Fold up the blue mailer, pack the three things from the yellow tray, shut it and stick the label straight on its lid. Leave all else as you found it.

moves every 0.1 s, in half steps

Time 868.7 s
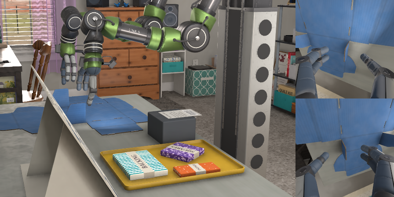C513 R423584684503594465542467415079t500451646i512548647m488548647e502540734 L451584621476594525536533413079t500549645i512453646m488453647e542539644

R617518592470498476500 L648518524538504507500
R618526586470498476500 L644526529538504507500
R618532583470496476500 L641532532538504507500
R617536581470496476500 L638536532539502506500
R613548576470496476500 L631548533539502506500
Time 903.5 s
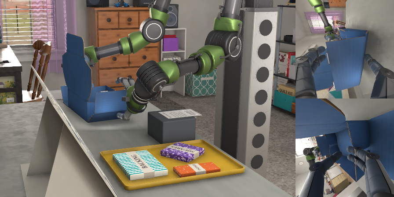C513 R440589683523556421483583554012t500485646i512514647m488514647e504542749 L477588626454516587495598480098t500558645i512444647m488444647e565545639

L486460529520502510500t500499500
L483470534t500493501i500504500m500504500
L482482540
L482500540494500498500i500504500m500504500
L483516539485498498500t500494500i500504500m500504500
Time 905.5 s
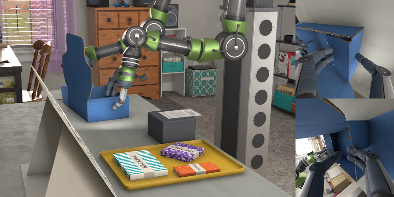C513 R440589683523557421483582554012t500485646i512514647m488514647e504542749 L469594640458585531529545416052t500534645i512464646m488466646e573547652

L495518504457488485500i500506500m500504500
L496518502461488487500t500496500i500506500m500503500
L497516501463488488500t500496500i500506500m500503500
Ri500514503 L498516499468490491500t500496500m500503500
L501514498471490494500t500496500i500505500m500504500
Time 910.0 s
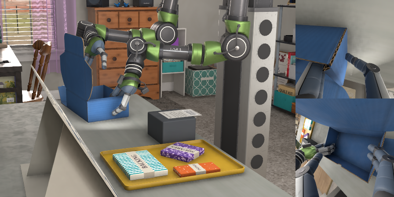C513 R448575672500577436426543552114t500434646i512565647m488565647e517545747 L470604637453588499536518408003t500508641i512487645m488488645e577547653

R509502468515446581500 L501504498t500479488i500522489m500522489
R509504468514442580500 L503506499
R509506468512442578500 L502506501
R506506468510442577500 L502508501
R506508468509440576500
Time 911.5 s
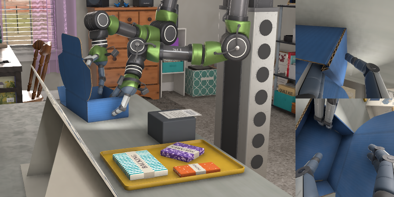C513 R449580654484572432464432436114t500434646i512565646m488565647e515544737 L470604636452588499536518408002t500507641i512487645m488488645e577547653

R499514471539418536500
R498514473544418532500
R498516473548420525500
R498518473553422521500
R498524470558428513500m500499500
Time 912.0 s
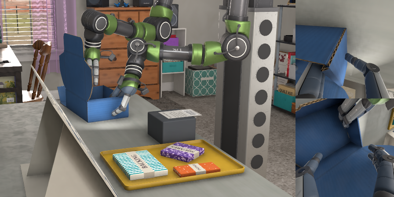C513 R449584649502590456525457413115t500434646i512565646m488566646e508539725 L470604636452588499536518408002t500507641i512487645m488488645e577547653

R496528469556440505500
R496528472543462499500
R497526479527482495500 Lt500480490i500524488m500523488
hold
R500508496
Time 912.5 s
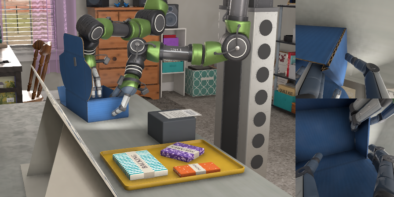C513 R448589645510597480544477413115t500434646i512565646m488565646e502531711 L470604636452588499536519408002t500507641i512487645m488488645e577547653

hold
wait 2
R496504502500496500500
R494506506500492500500
R494514506
R495518504 L502510501
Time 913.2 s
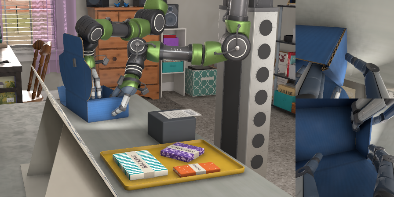C513 R448590645511597480546477414115t500434646i512565646m488565646e501531711 L470604636452588499536518408002t500507641i512487645m488488645e577547653

R498526503 L502514501
R498530506m500500501 L502520501
R498538506 L502526501
R499546509i500497502 L502532501
R500552507i500494502m500494502 L501538503t500478487i500523490m500522490
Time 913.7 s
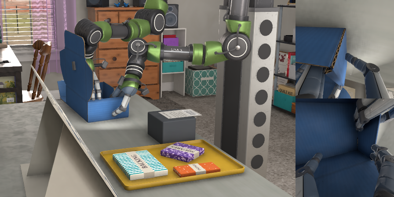C513 R447593646512597477547474416123t500434646i512573644m488573644e501531712 L470604636451587499536518408002t500507641i512487645m488489644e577547653

R500554507i500490504m500490504 L501544503
R500548507i500484505m500485505
R500542507i500479507m500479507
Rt500506501i500481507m500481507 L501536503
Ri500482507m500483507
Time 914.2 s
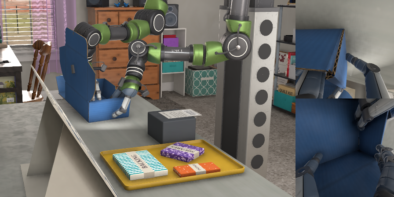C513 R446596646513595472547469417126t500434646i512581641m488581641e500531713 L470606637451587499536519409002t500508641i512488643m488490644e577547653

Ri500483507
Rt500503501
hold
R507528500 L500532500
R509502494 L500518500
R511476490 L500502500
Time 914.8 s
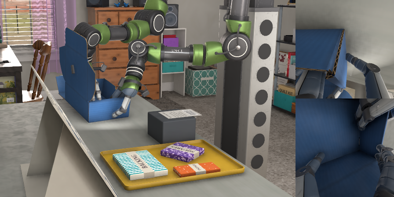C513 R446596646513595473546470417125t500439647i512581641m488581642e500532713 L471606637451587499536519409002t500508641i512488644m488490644e577547653

R511472490 L500500500
hold
Rt500494498i500493501m500493501
Ri500495500m500495500
Rt500494499i500496500m500496500
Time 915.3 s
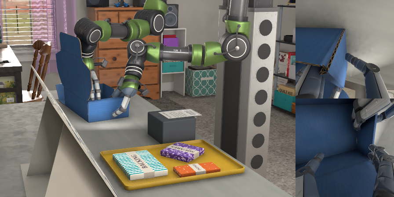C513 R447592645512597478546475415113t500436646i512566646m488567647e501531711 L470605637452588499536519409002t500508641i512487645m488489645e577547653

Rm500496500 L500502500500500500500
Rt500499500
R503510502i500498501 L500506500i500523488m500522488
R502520504 L501512498
R501532506 L501520498
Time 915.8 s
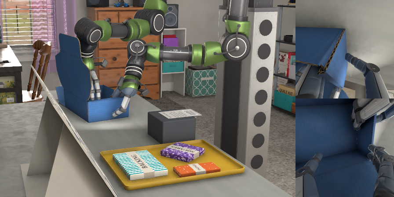C513 R447592645511597479546476415115t500434645i512565646m488566646e501531711 L470605637452588499536519409002t500508641i512487645m488489645e577547653

R502542508 L501528498
R501550510i500496502m500495502 L500534500
R501556510i500493503m500492503 L502542501
R502556508i500489505m500488504 L502544501
Ri500484506m500483505
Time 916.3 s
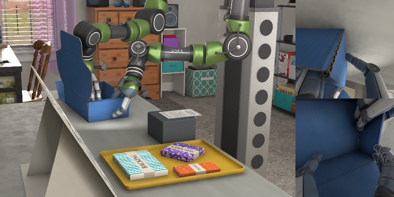C513 R446595646513596474547471416126t500434645i512578642m488578642e500531713 L470606636450587499536520409003t500508641i512487644m488489645e577547653

R505546503i500480507m500479506 L502544501
Ri500476508m500475507 Li500523491m500521489
Ri500473508m500472507
Ri500470509m500470508
Ri500468509m500467508
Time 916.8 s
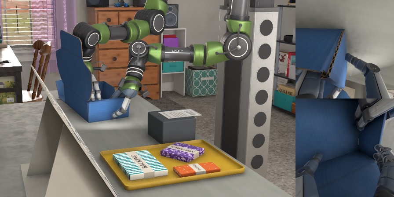C513 R446596646514595471547468418126t500434645i512578642m488578642e500532713 L470606636450587500536520409002t500507640i512487643m488489645e577547653

Ri500466509m500465508
Ri500465508m500464507
Ri500464507m500464506
Ri500463506m500463505 L502538501
Ri500463506m500463505 L502520501
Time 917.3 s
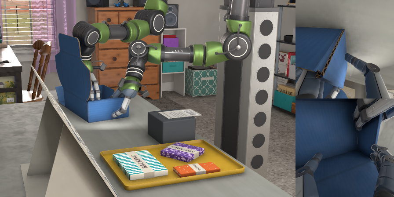C513 R446595646515594470547466418120t500434645i512571645m488571645e500532714 L470606636450587500536520409002t500507640i512487643m488488645e576547653

Ri500463506m500463505 L502500501t500484492i500518494m500517492
Ri500463506m500463504 L502496501t500494498i500506499m500506498
Ri500462506m500462504 Lt500501500i500500499m500499500
Ri500461505m500461504 Lt500502500i500498499m500498500
Ri500460505m500461504
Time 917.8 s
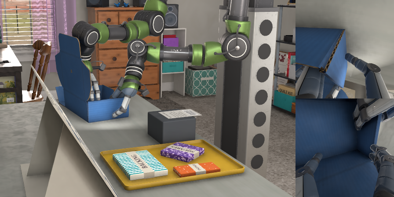C513 R446595646516594470547466419118t500434645i512570645m488569645e500532714 L471605637452588499536519409007t500509641i512485644m488486646e576547653

Ri500460505m500461504 Lt500500499
Ri500460505m500461504 L497500498
Ri500460504m500461503 L490486496506498502500
Ri500460504m500461503 L486472496510498504500t500510505i500499502m500502501
Ri500460504m500461503 L486472496510498504500m500503501
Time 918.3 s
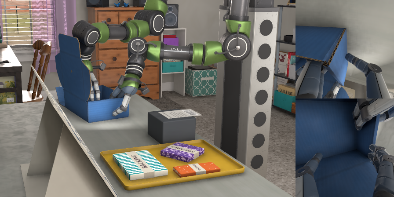C513 R446595645516594470547466419116t500434645i512567646m488567646e500532714 L470603637452588501536521409009t500511641i512484644m488486646e576547653

Ri500459504 Li500500502
Rm500461503 Lt500504502i500502501m500504500
Li500503501m500505500
Ri500459503 Li500504500m500505500
Li500505500m500500499
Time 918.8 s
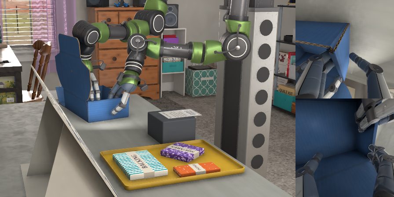C513 R446594645516594470547466419115t500434645i512567646m488566647e500532714 L470601637451587503536523410016t500520646i512485647m488489647e576547653

Ri500459503 Li500505500m500499499
Li500505500
Rm500461502 Li500505500
Ri500458503 Lt500493498i500505498m500505499
Lt500480492i500514493m500515494
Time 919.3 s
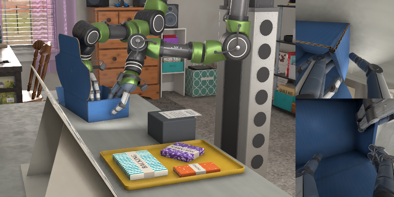C513 R446594645515594470547466419115t500434645i512567646m488566646e500532714 L469601637451587503536523410011t500517645i512490647m488489646e576547653

Lt500470484i500523487m500524488
Lt500473483i500524486m500524486
Lt500474484i500525486m500525486
Lt500475486
Ri500457502 L499502497
R504554509 L499508497497496498500
R501556510 L498516499492494495500
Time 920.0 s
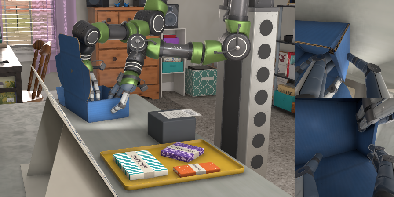C513 R446594645516594469547466419115t500434645i512566646m488566646e500532714 L469601637451587502537523410003t500511642i512491646m488492645e576547653

R499558509 L498522499488492493500
R499560509 L498528499488492490500
R497562508528506508500i500457502m500461503 L498536499488494490500
R493506496501500498500 L493504496503502499500
R493506496 L496504495506504502500
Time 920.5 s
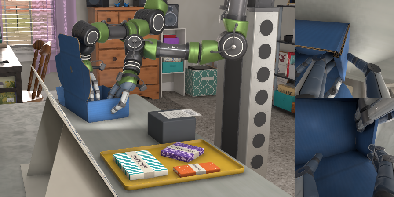C513 R446595645517593468548463420113t500434645i512564647m488563647e499531714 L469601637453588494541515410002t500511642i512492645m488492645e573547653

Rm500463502
Ri500511500m500513499 L497504498
R503492499i500533499m500531498
Ri500536498m500533497
Ri500523496m500520496
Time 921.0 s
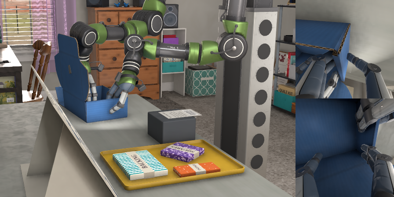C513 R445595644517594469548465419104t500434645i512555649m488556649e500532714 L468601636452588497539519410003t500511642i512492645m488492645e574547653

Rt500502500i500507497m500506497
R503466514497500501500t500510500i500493498m500492499
R507420530494500501500t500512500i500490499m500489500
R502396565490500501500t500512500i500489500m500488500
R491404601487500501500t500512500i500488500m500488500
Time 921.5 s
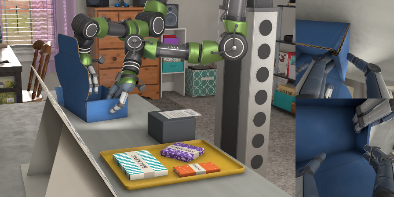C513 R446586648516593467548464420091t500445646i512553646m488553647e502534717 L468601636452588497539519410003t500511642i512491645m488492645e575547653

R475434633487500501500t500512500i500488500m500488500
R464460652487500501500t500512500i500488500m500488500
R457476659490500501500t500512500i500488500m500488500
R454484663490500501500t500512500i500488500m500488500
R453488662490500501500t500512500i500488500m500488500
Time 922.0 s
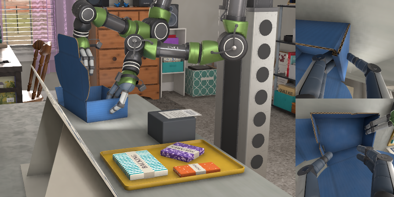C513 R439577676515590459548457423057t500462646i512536647m488536647e507541734 L468601636452588497539519410003t500511642i512492645m488492645e574547653

R451490661489500503500t500512500i500488500m500488500
R443502655489500503500t500503500i500499500m500499500
R432518649489500503500t500512497i500491498m500491498
R431548629490500501500t500505500i500495500m500496500
R435576608490500501500t500510497i500492498m500491498
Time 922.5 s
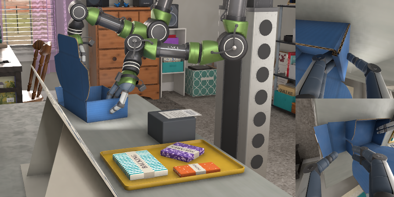C513 R427578706515587452548452427031t500476644i512524646m488524646e507543745 L468601636452588497539519410003t500511642i512492645m488492645e574547653

R453574572492500502500t500498501i500501501m500501501
R473550540t500505499i500496499m500496499
R490522515t500497502i500502501m500501501
Rt500505499i500496499m500495499
Rt500497501i500501501m500502501
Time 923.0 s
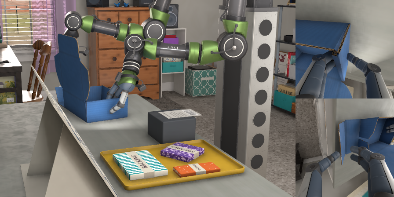C513 R420588715514585449549449429026t500478645i512522646m488521646e505543748 L468601636452588497539519410003t500511642i512492645m488492645e574547653

hold
R502506497498500499500t500498501m500501501
R502528489492498495500t500508498i500495499m500494499
R505552482486498491500t500501500i500499500m500499500
R506568475481496488500t500512496i500490497m500490497
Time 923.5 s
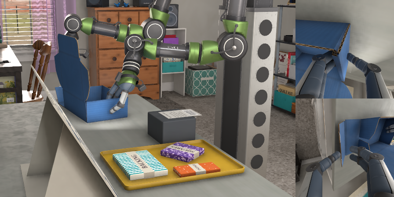C513 R421591714516583446548446431020t500482644i512520646m488519646e505542748 L468601636452588497539519410003t500511642i512492645m488492645e574547653

R507568474481496488500t500498501i500500501m500501500
R505548482486498491500
hold
hold
R503500499t500504501i500495500m500497501
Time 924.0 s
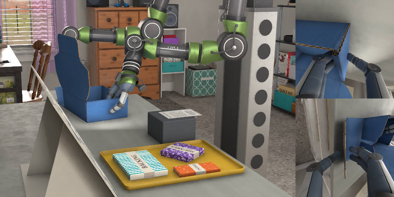C513 R421600710522577440546438437022t500480645i512519647m488519646e502542748 L468601636452588497539519410003t500511642i512492645m488492645e574547653

hold
Ri500494499m500496500
Rt500506500i500494500m500495500
Rt500506500i500495500m500494500
Rt500506500i500495500
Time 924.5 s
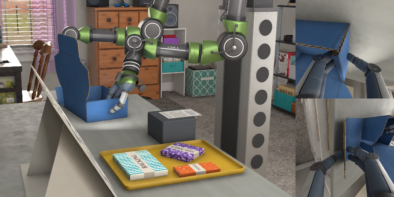C513 R421600710522577440546438437008t500487646i512512647m488513647e503542748 L468601636452588497539519410003t500511642i512492645m488492645e574547653

Rt500506500i500495500m500495500
Rt500506500i500495500m500494500
R505492496501500503500t500501500i500499500m500494500
R512466481505500508500t500504498i500497498m500498499
R522442464509502515500t500517491i500486493m500490494
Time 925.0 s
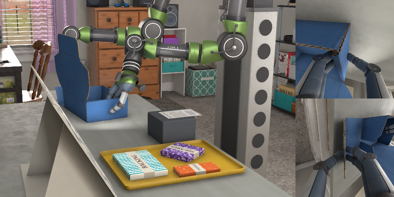C513 R422599710521578440547439436000t500491647i512509647m488507647e503542748 L468601636452588497539518410003t500511642i512492645m488492645e574547653

R532426449518504523500t500528482i500478488m500482489
R538424439527508529500t500532477i500473485m500476486
R545432429534510533500t500530479
R548442424535510534500t500529481m500474485
R550452420535510534500t500527482m500472484
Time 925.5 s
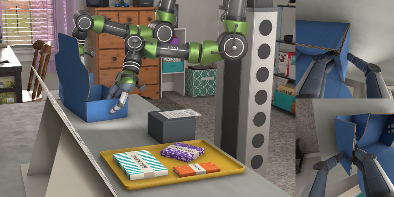C513 R428586699502589455553461424000t500495643i512509646m488509647e514545745 L468601636452588497539519410003t500511642i512492645m488492645e574547653

R550464420534512536500
R550476416534514536500
R552490414534514536500t500527483m500470482
R552502414534514533500
R540510433528512527500t500518490i500481491m500478489
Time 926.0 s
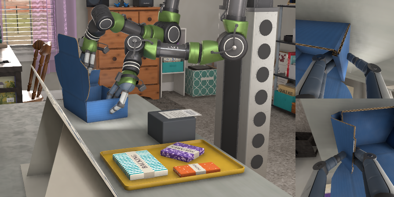C513 R437579684476595480551495414000t500496643i512508646m488511648e519545739 L468601636452588497539518410003t500512642i512492645m488492645e574547653

R510508485512506510500t500504498i500495498m500494497
R477506540494500494500t500499500i500501500m500500499
R452508581484494480500t500497500i500503500m500501499
R443514599478492474500t500496500i500504499m500502499
R445522595478492474500t500494501i500505500m500505499
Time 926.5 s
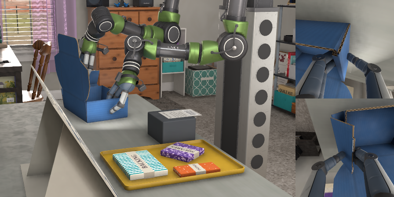C513 R434581689478596481551495414002t500493643i512511647m488514648e518545740 L468601636452588497539519410003t500512642i512492645m488492645e574547653

R455528583479492477500t500482502i500513500m500512499
R470524559481494481500t500475502i500520500m500518499
R487518536485494486500t500471502i500525500m500523499
R495508518t500471501i500528500m500526499
Rt500472500i500528500m500528499
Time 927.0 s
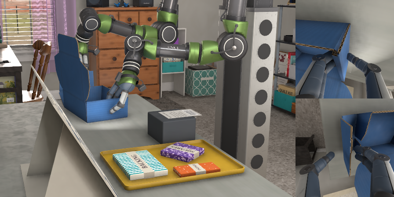C513 R428585700492595469553478418058t500461646i512537647m488537647e516545744 L468601636452588497539519410003t500511642i512492645m488492645e574547653

Rm500520500
hold
hold
R504502500493498496500
R506502499489496491500i500501500
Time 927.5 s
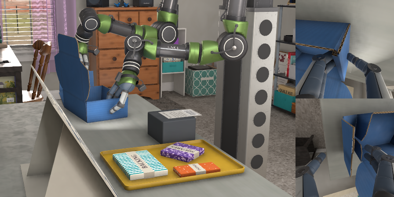C513 R428585701492594468553477419097t500442645i512556647m488557647e516545744 L468601636452588497539519410003t500511642i512492645m488492645e574547653

R507504500482496487500
R506502502481496486500
R506502502479496484500
R506502502478494486500
R508504503476494485500
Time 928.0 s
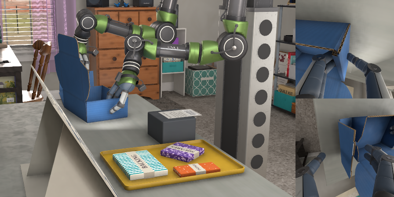C513 R429586700503590456552461424097t500442645i512557647m488557647e515545745 L468601636452588497539519410003t500511642i512492645m488492645e574547653

R507504504476494485500
R507504504476494482500
R505504503476494482500
R504504505476494482500
R506504506473494483500
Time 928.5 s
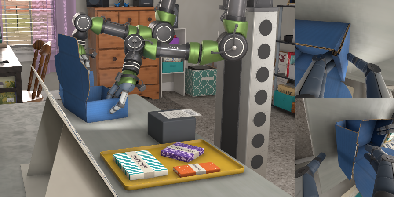C513 R430587701515580442550443434097t500442645i512557647m488557647e513545747 L468601636452588497539519410003t500511642i512492645m488492645e574547653

R505506508473494483500
R505506508473494483500
R504506509474494481500
R504506509474494481500
R503506511472494480500
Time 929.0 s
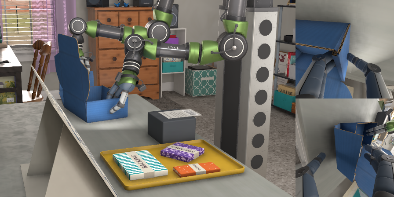C513 R431588702527566429544427448097t500442645i512557647m488557647e509544748 L468601636452588497539519410003t500511642i512492645m488492645e574547653

R503508511471494482500
R501508510471494482500
R500510512471494482500
R499510513472494480500
R499510513472496480500
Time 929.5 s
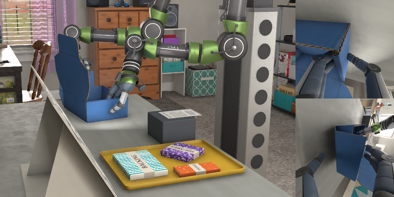C513 R432589704536549421536414464097t500442645i512557647m488557647e503542750 L468601636452588497539519410003t500512642i512492645m488492645e574547653

R499510516471496479500
R498510515471496482500
R500508512480496487500
hold
hold
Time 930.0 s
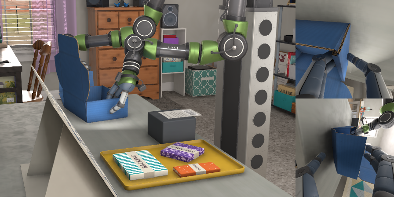C513 R431591706544528415526405482097t500442645i512557647m488557647e496539752 L468601636452588497539518410003t500512642i512492645m488492645e575547653

hold
hold
R517498473497500498500
R531494451492498495500
R534478446481496488500
R526462459472496485500
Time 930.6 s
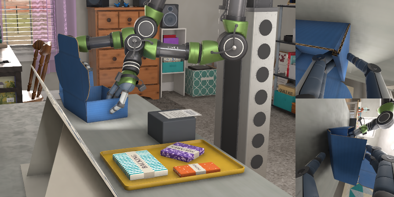C513 R434590701546523414523404486097t500442645i512557647m488557647e497540751 L468601636452588497539518410003t500511642i512492645m488492645e574547653

R519456470474496486500
R518460471480496490500t500501500
R519470467t500506501i500497500m500497500
R523482463t500508501i500496500m500496500
R523500463504502505500i500495500
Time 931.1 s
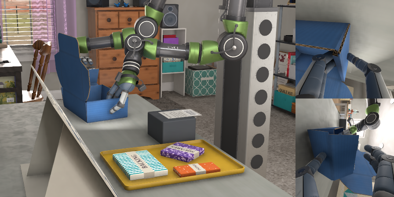C513 R438583694549510413517401498093t500445646i512555647m488555647e498540750 L468601636452588497539518410003t500512642i512492645m488492645e575547653

R525514464511502509500t500507500i500495500m500495500
R521518471522506518500t500507500i500494500m500495500
R519516474530506524500t500508500i500493500m500493500
R516512479537508528500t500509500i500492500m500492500
R516510479539508529500t500510499i500491500m500491500
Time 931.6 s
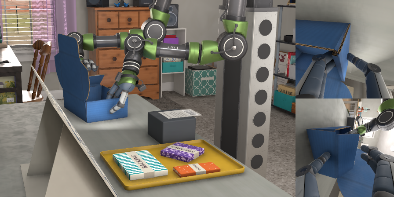C513 R441586689543528414528406483074t500455646i512546647m488547647e507543749 L468601636452588497539518410003t500512642i512492645m488492645e574547653

R516512479539510529500t500511499i500490500m500490500
R514512481539510529500t500500501i500498500m500497500
R514512481539510529500t500498501
R512514481539510529500t500498501i500499500m500499500
R511516483537510531500i500499500
